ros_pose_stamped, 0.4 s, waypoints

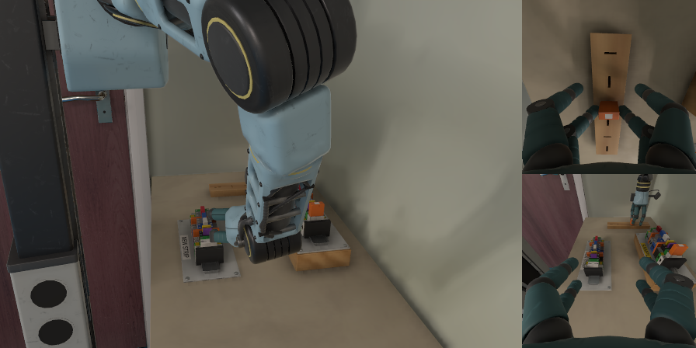R 224 -158 153, 13 90 -41, 99 -14 0, 81, tips 19 -49 131, 19 49 131, -19 49 131, -19 -49 132. L 440 260 41, 0 0 -100, -14 -99 0, 68, tips 18 42 131, 19 -42 131, -19 -21 133, -19 20 133. Base. Camera -5 -832 542, 34 86 -39, 94 -35 3
right_pose: {position: {x: 0.2242, y: -0.1583, z: 0.1535}, orientation: {x: -0.633, y: -0.549, z: -0.413, w: 0.356}}
right_gripper: {position: 0.0813}
right_thumb: {thumb_x: 0.0185, thumb_y: -0.0488, thumb_z: 0.1312}
right_index: {index_x: 0.0186, index_y: 0.0487, index_z: 0.1312}
right_middle: {middle_x: -0.0186, middle_y: 0.0487, middle_z: 0.1313}
right_ring: {ring_x: -0.0186, ring_y: -0.0494, ring_z: 0.1316}
left_pose: {position: {x: 0.4404, y: 0.2597, z: 0.0414}, orientation: {x: 0.998, y: -0.068, z: -0.001, w: 0.001}}
left_gripper: {position: 0.0683}
left_thumb: {thumb_x: 0.0183, thumb_y: 0.0422, thumb_z: 0.1312}
left_index: {index_x: 0.0186, index_y: -0.0423, index_z: 0.1309}
left_middle: {middle_x: -0.0186, middle_y: -0.0207, middle_z: 0.1326}
left_ring: {ring_x: -0.0186, ring_y: 0.0205, ring_z: 0.1326}
base: {forward: 0.0000, left: 0.0000, turn_left: 0.000}

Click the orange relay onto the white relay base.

right_pose: {position: {x: 0.2243, y: -0.1583, z: 0.1534}, orientation: {x: -0.633, y: -0.549, z: -0.413, w: 0.356}}
right_thumb: {thumb_x: 0.0185, thumb_y: -0.0485, thumb_z: 0.1310}
right_index: {index_x: 0.0186, index_y: 0.0487, index_z: 0.1311}
right_middle: {middle_x: -0.0186, middle_y: 0.0490, middle_z: 0.1313}
right_ring: {ring_x: -0.0186, ring_y: -0.0490, ring_z: 0.1314}
left_pose: {position: {x: 0.4340, y: 0.2522, z: 0.0837}, orientation: {x: 0.999, y: -0.051, z: -0.002, w: 0.001}}
left_gripper: {position: 0.0689}
left_thumb: {thumb_x: 0.0183, thumb_y: 0.0425, thumb_z: 0.1312}
left_index: {index_x: 0.0186, index_y: -0.0427, index_z: 0.1309}
left_middle: {middle_x: -0.0186, middle_y: -0.0103, middle_z: 0.1301}
left_ring: {ring_x: -0.0186, ring_y: 0.0102, ring_z: 0.1301}
base: {forward: 0.0001, left: 0.0000, turn_left: 0.000}
